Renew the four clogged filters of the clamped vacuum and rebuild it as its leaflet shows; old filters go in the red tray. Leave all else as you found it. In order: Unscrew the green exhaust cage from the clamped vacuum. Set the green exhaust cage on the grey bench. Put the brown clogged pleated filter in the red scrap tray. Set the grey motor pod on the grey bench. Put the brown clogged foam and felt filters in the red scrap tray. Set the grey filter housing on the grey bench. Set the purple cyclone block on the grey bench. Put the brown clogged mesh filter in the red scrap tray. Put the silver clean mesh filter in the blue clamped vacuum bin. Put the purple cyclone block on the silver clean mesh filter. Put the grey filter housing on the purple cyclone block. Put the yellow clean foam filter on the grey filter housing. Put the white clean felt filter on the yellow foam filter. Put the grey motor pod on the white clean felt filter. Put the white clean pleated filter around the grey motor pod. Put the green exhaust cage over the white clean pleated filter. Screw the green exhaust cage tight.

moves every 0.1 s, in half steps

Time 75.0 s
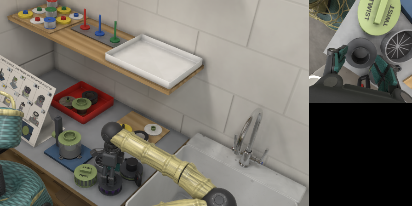C536 R482800524500600500523500597077e576749449

hold
hold
R498500500
hold
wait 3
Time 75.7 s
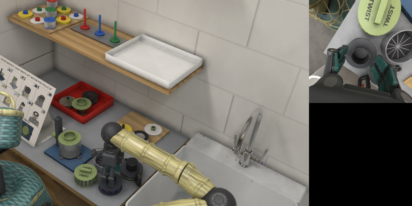C536 R482800524500600500523500597077e576749449

R498512500500500500497
R496522502
R498522502
R498516500
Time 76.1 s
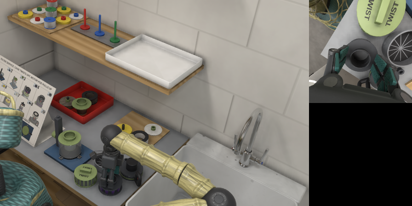C536 R482804524500600500523500597074e576750450

R498508500
hold
R500500500
R500500500500500500473
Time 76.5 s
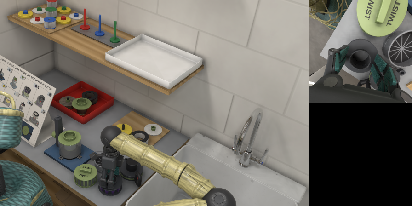C536 R482805524500600500523500597074e576750450

hold
R498500500
hold
hold
hold
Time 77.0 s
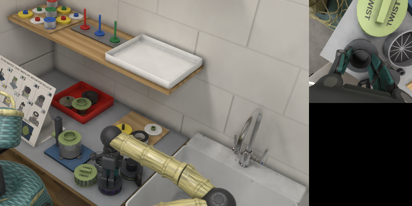C536 R482805524500600500523500597053e576750450

R500484502500500500492
R500458504
R497436514e494476508
R496426530e488470525
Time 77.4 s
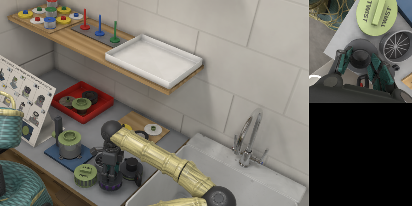C536 R482797526500600500523500597053e575747451

R483434549
R462444562
R440454568
R428462570e454448597
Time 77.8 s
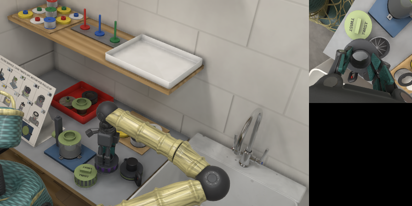C536 R474784538500600499523501597053e569736466

R422464567e448452599
R420464565e444452591
R418462561e439452586
R416462561e435456582
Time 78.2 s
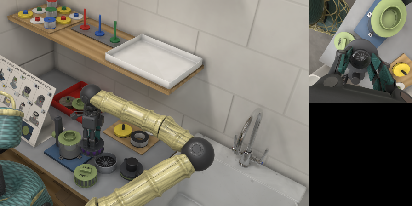C536 R456776553500600499523501597053e556725487

R414468561e433460580
R412478559e429466580
R417492553e433476574
R427506546e442486563
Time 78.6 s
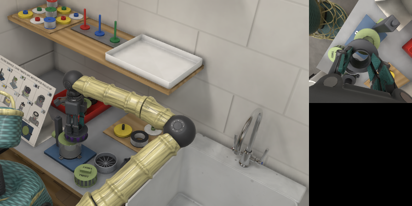C536 R438771566500600499523501597053e540717505

R450512531e461496542
R479512513
R498508500
hold
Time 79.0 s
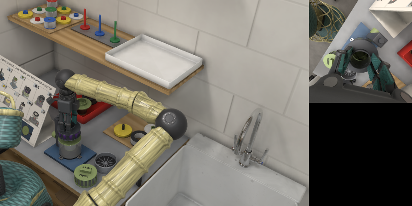C536 R431773570500600500523500597053e535717511

hold
hold
R502512500
R502524500
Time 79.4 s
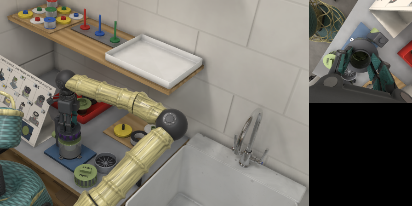C536 R431775570500600500523500597053e535717511

R502526500
R500520500
R500510500
hold
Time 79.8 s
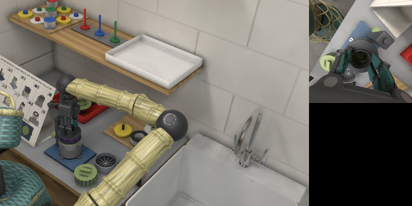C536 R431779570500600500523500597053e536718511

hold
R498504500500500500520
hold
R500502500
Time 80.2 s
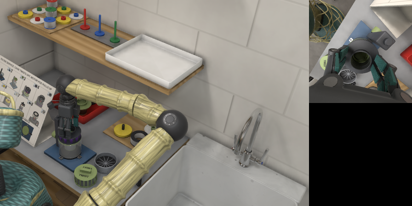C536 R431779570500600500523500597074e536718511

hold
R500490500e500502502
R498476500e498496498
R512472497500498500500e507496488
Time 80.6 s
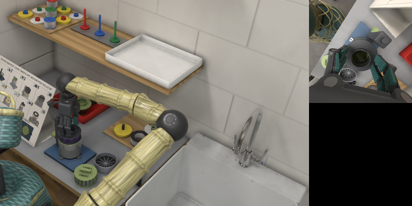C536 R432776570500600500522500597074e536718511

R539478492500492500500e526504474
R561494488500488500500e544518461
R575512483500486500500e555532453
R579530479500484500507e561542452
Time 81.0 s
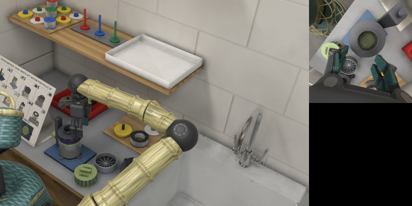C536 R444776567500600500515500599073e545722503

R578546477500484500500e559548454
R574558476500484498518e555550453
R568562474498484498500e551550453
R562564470498484500513e549552451
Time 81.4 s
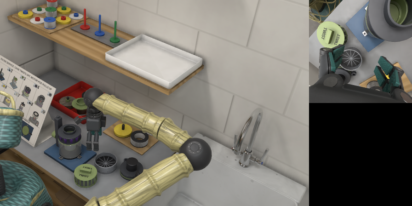C536 R460788562500600500502500600092e558733492

R560566468500482500500e547552447
R554564469500484498510e539548454
R542558475500486498500
R527544484500490500500
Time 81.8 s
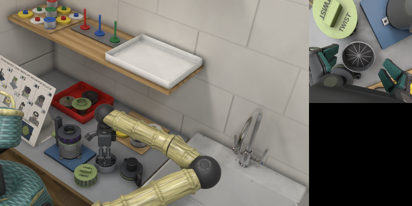C536 R473803555500600500489500599112e567744481

R510524493
R500510500
hold
hold
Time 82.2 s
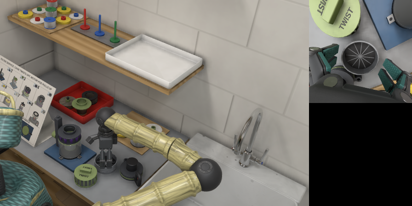C536 R473805554500600500488500599112e568746480

hold
R500500500
hold
R500500500
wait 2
R500518500
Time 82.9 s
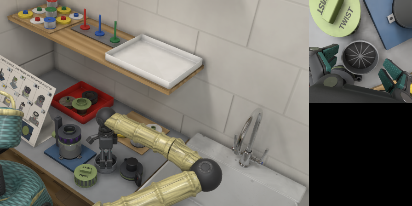C536 R474806555500600500488500599112e568746480

R502536500
R502538500e504520504
R500530500e502518506
R498516500e500508504
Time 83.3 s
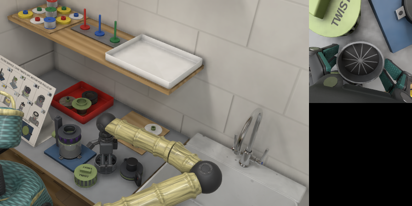C536 R474814555500600500488500599112e569749481

R498504500e500504502
hold
R500500500500500500481
hold
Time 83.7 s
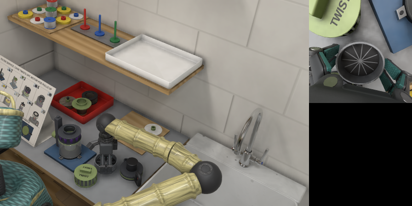C536 R474814555500600500488500599104e569750481

hold
hold
R498496500
R498474500500502500492
